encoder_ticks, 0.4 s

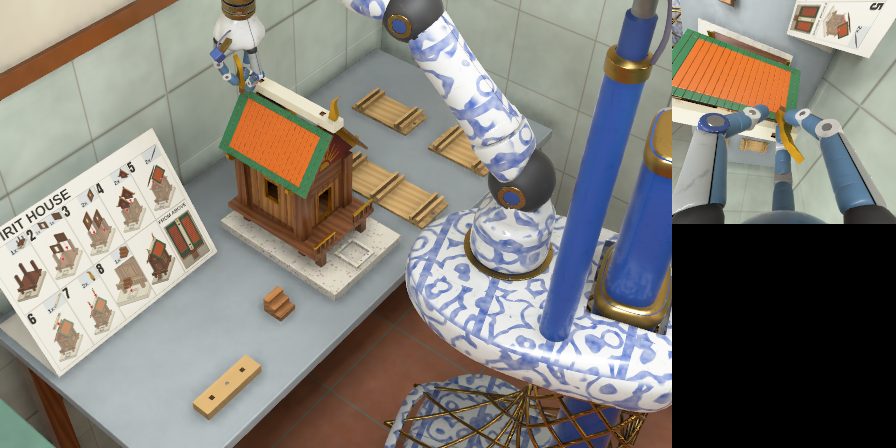R joints 4 34 -3 63 0 79 21, 620 -65 401, 8 -4 -100, 88 -46 9, 17, tips 0 -28 147, 10 4 148, -10 4 148. Torso joints 573. Base. Camera -82 1146 1408, 27 -65 -71, -92 -39 0
2094,2432,2012,2763,2048,2943,2288,17,0,-28,147,10,4,148,-10,4,148,573,0,0,2048

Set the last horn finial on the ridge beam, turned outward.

2178,2505,2028,2623,2053,3006,2108,2,0,-28,147,-5,2,140,4,2,142,573,0,0,2048
